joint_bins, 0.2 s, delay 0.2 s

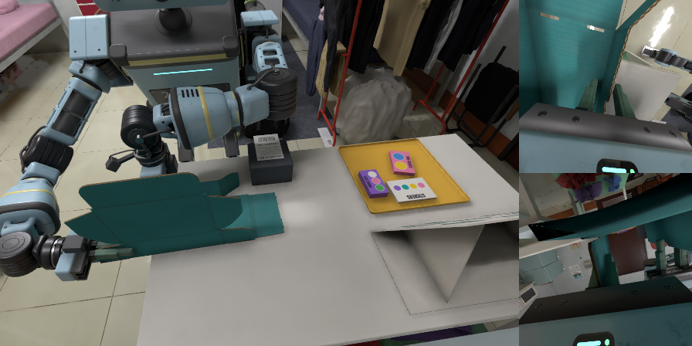R joints 88 30 -46 58 129 -77 98, 633 -139 45, -2 98 -22, -100 -1 5, 3. L joints 126 3 -92 84 94 -89 -8, 485 -61 59, -1 0 -100, -100 -1 1, 30. Torso joints 320. Base. Camera 960 132 586, -69 7 -72, 13 99 -3

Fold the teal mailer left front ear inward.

128 128 128 128 128 128 128 0 129 132 129 132 129 127 128 69 128 128 128 128
